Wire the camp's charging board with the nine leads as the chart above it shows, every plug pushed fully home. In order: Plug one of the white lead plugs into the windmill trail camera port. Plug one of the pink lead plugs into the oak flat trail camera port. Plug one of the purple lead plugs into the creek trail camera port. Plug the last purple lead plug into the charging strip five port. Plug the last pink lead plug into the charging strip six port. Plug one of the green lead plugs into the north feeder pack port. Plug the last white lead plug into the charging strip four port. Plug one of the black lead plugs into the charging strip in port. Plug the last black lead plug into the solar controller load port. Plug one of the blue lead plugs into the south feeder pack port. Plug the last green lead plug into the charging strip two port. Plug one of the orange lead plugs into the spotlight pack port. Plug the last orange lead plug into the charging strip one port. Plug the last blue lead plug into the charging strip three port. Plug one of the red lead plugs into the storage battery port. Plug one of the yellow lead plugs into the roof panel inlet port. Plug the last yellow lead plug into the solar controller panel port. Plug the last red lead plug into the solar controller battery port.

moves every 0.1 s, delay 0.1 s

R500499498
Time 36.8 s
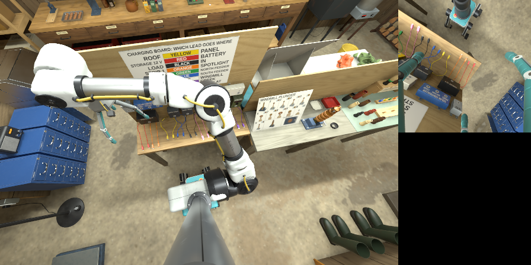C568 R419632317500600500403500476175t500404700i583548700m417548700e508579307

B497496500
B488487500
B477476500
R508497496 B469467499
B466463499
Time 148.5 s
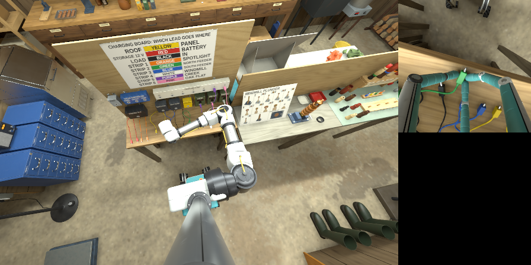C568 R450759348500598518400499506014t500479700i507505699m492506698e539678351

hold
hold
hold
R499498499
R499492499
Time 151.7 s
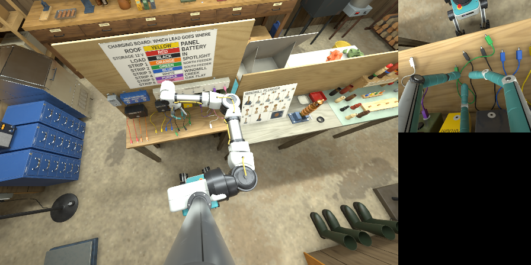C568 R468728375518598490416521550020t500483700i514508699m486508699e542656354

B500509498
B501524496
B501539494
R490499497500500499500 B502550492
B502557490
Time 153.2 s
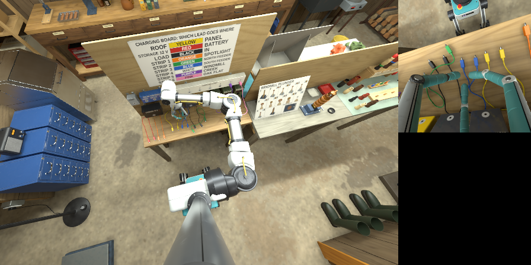C568 R468728375517598489416520550020t500483700i514508699m486508699e543656354

hold
hold
hold
hold
hold
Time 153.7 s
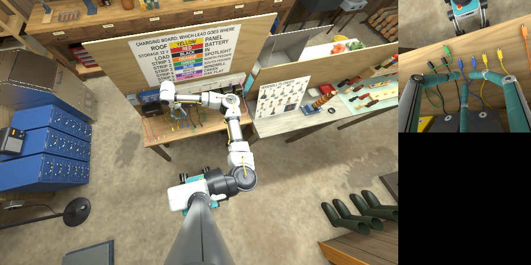C568 R467728375518598489416521550020t500483700i514508699m486508699e542656354

R503502497499503499500
R508507495497506498500
R517515492494511495500e506499500
R525523489491515492500e506500500
R532532486489520490500e508507500
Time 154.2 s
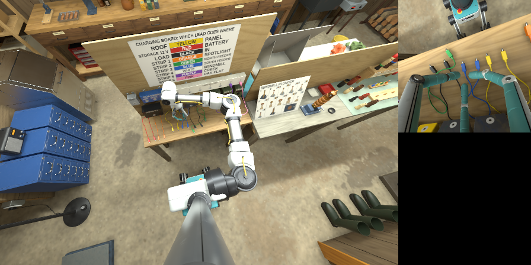C568 R471731373520597484421525555020t500483700i514508699m486508699e543657354

R536539484488523488500
R536542485489523488500
R531540487491520489500
R523533490494514491500
R515524493496509494500
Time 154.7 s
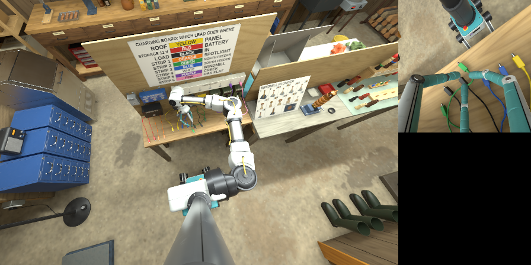C568 R485746366526589463444545570020t500483700i514508699m486508699e547663353

R508514495498505496500
hold
hold
hold
hold
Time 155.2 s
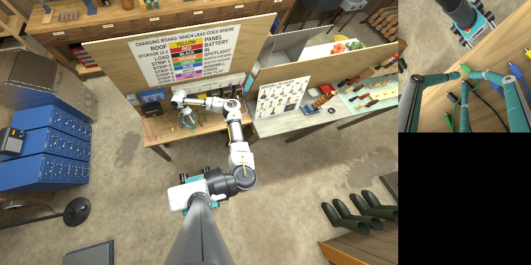C568 R488751365528587459451549572020t500483700i514508699m486508699e547667353

hold
hold
R499499499
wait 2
R497503494502500496500
R496507488504500491500e484499500
R495510483506500487500e477494500
R495511483507501486500e473490500
R496513487505501490500e479494499
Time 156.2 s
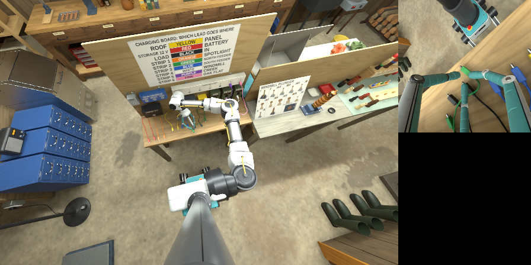C568 R487753362536586463456551574020t500483700i514508699m486508699e541665353

R498514493
R499512496
R500508498
hold
hold
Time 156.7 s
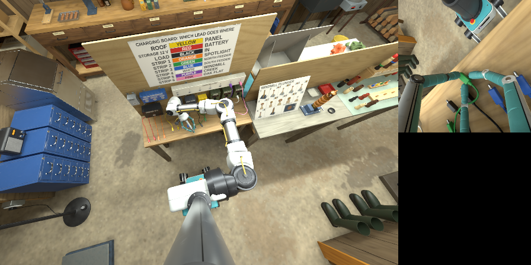C568 R487758360541584465460551576020t500483700i514508699m486508699e538666353

Rt500503500i498499500m502499500
Rt500503499i497499499m503498499
Rt500509497i490495496m511494496
Ri491495497m509495497
hold
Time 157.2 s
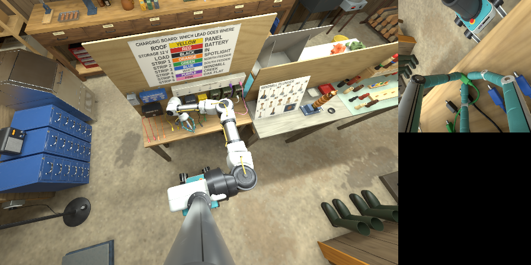C568 R487759360541584465460551576014t500487699i511506698m488507699e538666353

R499497499t500505499i491497498m510495497
R499495499t500505499i490496497m512495496
R499492499t500506498i488496496m513494495
R500490499t500506498i486495495m515494494
R500490499i484495494m516493494
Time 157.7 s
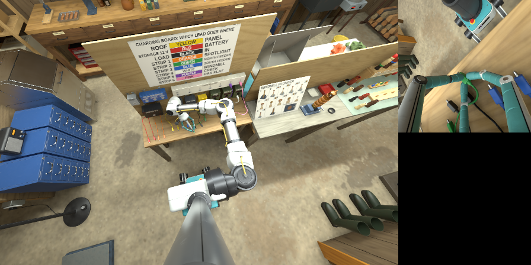C568 R487758360541584465460551576009t500491698i510504698m489505699e538665353

R499490498t500506498i482494493m518493493
R499492498t500506498i481494492m520492492
R499493498t500507498i480494492
R499495499t500506498i480495492m520493492
R499496499m521493492
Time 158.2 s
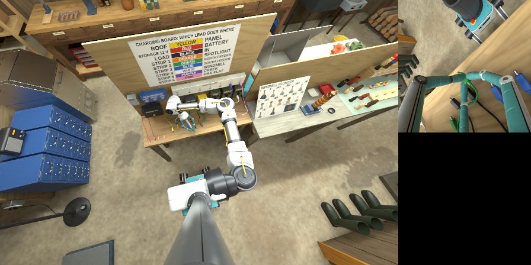C568 R487755360541584465460551576007t500493697i510504698m489505698e539664353

hold
Ri479495492
Ri479496492m521494491
Rt500505499m522494491
Rt500504499
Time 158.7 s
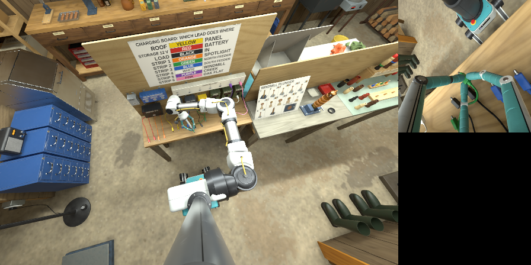C568 R487754360541584465460551576007t500493697i510504698m489505698e539663353

Ri478495491
R500498499500499500500m523493491
R498494500500495502500t500503499i478496491
R496489503500488505500i477496491
R493481506500477510500m523493490
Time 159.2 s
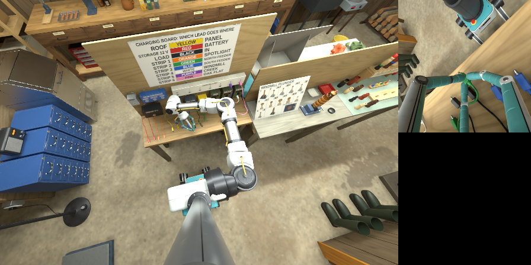C568 R487754360541584466458551575007t500493697i510505698m489506699e539663353

R490474510501466515500m524494490e514481502
R487469514502455518500t500502499e518477502
R485468516503446519500e519476502
R483472518504439517500t500503499i475495490m525493489
R481479518506436514500m526493489
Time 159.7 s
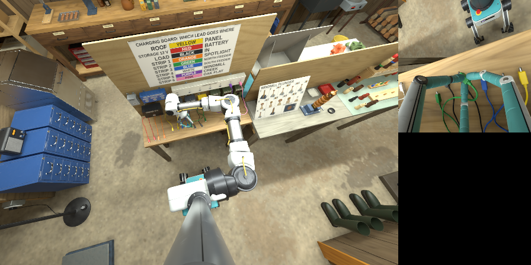C568 R482744367534593489415535540007t500493697i510505698m490506698e546655354

R480487519508434510500t500505499i473495489m528492488
R480493519511434507500i472495488e519491499
R480497519513434502500m527493488
R480500518516435498500i474496489m527494489
R480503517519436494500
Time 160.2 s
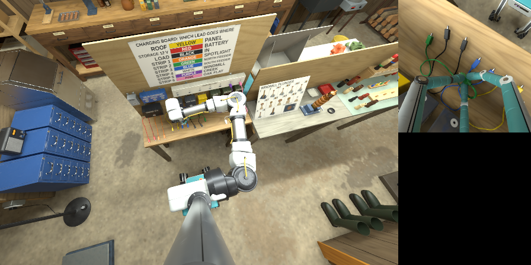C568 R474741377518596522409525467006t500494697i509505698m490506698e551652354

R480504517521437490500t500503499
R480505517524439486500i473496489e506494500
R481505517526442483500
R482506514526448481500
R484504512524456482500m527494488
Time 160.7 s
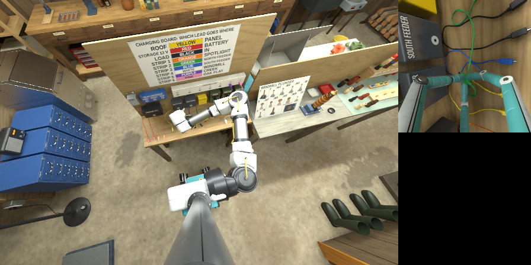C568 R465741387497583555467551421007t500494697i509505698m490506698e553649354

R487504508520467485500t500502499e498505500
R491503506515478489500m528495488e504513500
R495502503509487493500e506515500
Re505511500
Rt500502500
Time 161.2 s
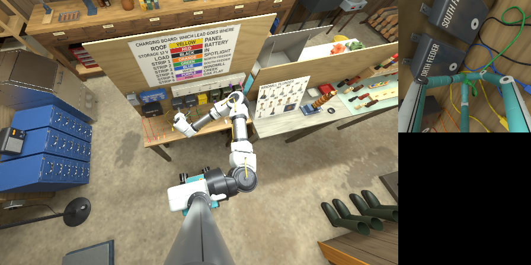C568 R460742393483569570514572433007t500494697i509505698m490507698e552652354

hold
hold
hold
R498497505501501500500m528494488
R498496510502502499500
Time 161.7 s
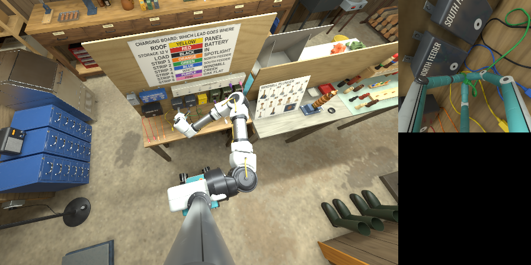C568 R460742393482568571516573434007t500494697i509505698m490507698e553652354

R497495512
R497497512
R497499509
R497501506
R497502503
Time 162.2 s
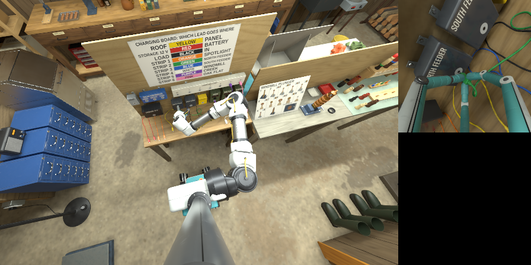C568 R459741397484567573516574435007t500494697i509505698m490507698e551652354

R497502502
R498501502
R499500503
R499498504
R499498505
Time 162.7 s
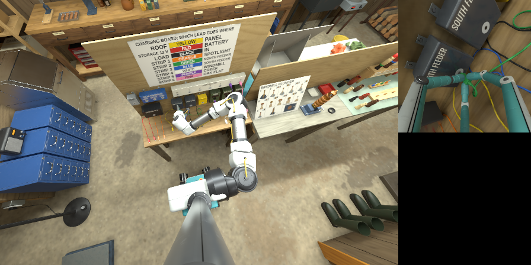C568 R458742399484567573516574435007t500494697i510506698m490507698e551652354

R499497505
R499498505
R499498505
hold
hold
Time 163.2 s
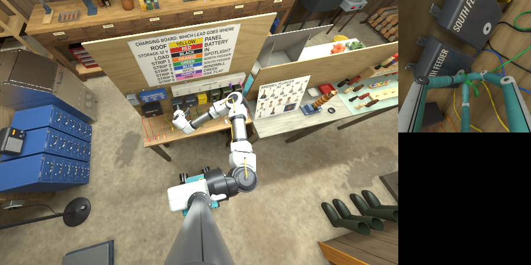C568 R458741400484567572516574435007t500495697i510507698m490509698e551652355

hold
Rt500503499i465489483m535486482
Rt500511495i456484475m544481474
R499499504t500512495i455484474m545480473
R498499504i454485474m545481474
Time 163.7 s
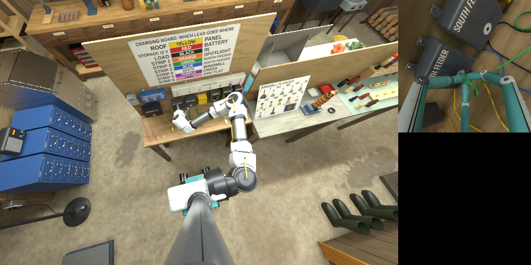C568 R458741400484567572516574435005t500496696i509506698m491508698e551652355

R498499505t500510496i457487477m542483477
R498499506
R498499507t500509497
R498499507i457487477
R498499508t500508497
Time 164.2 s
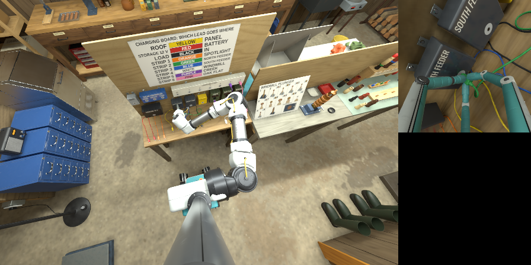C568 R458741401484567572516574435005t500497696i509506697m490508698e550652355

R498499509i456488477
R497500510t500507498
Rt500506498m543483476
R498499508
Ri456487476
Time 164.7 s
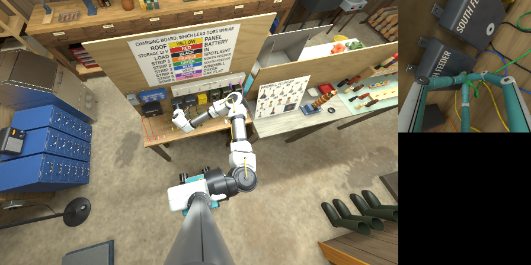C568 R457741403484568572516574434005t500498696i509507698m490509698e550652355

Rt500505499
hold
Rt500504499i456487476m544483476
hold
R499499506t500503499i465490483m533486483
R499499504t500501500i488497496m512495496
R500499501t500499500i500500501m500500501
R500499499t500498500i501500500m499500500
R501500498t500497500i501500500m499500500
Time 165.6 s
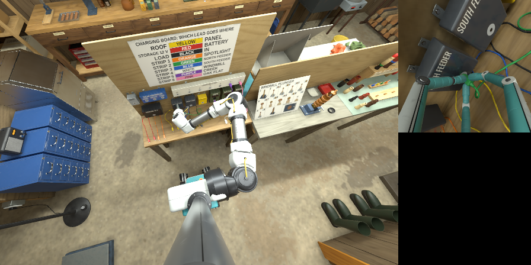C568 R457741402484567572516574435009t500498696i511509698m488510699e550652355

Rt500497500i501501499m499501499
R501498496t500496501i503502500m498502500
R501495493t500497500m498502499
R502491490500501501500t500498500i501500500
R508485485497504504500i499499500
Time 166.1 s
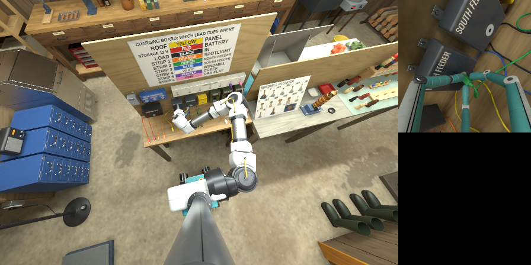C568 R458741401484567573516574435016t500492696i514511698m485512698e551652354

R516482480493509508500t500494502i500499501m500499501
R528481476487517514500t500492502i502499501m500498501e536492496
R539483473481526520500t500492502
R549488472475536526500t500495502i502500501m499499501
R557493472471544528500m499499501
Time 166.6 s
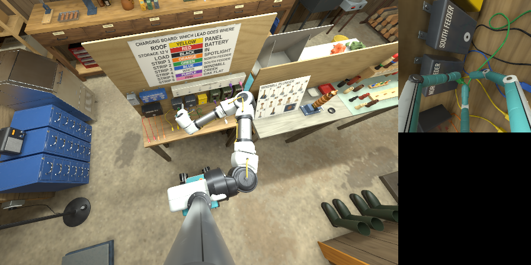C568 R470735391487577563483561422023t500483699i515509699m484510699e566650352

R561498473470550528500t500498501
R563500474469553525500i501500500e563505477
R562502474469556521500
R562502474469558517500
R562502474470560513500
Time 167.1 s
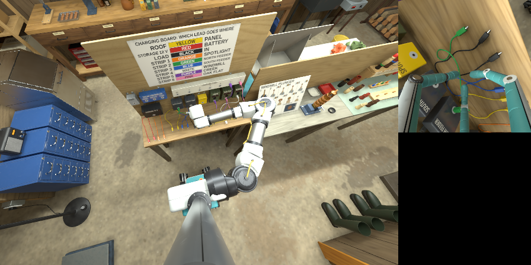C568 R493736380492593537422517440025t500481700i516510700m484509700e586652345

R562503473471561509500e545498473
R563504474472562504500
R564505476472562500500
R566507480474563496500
R568509486475562492500
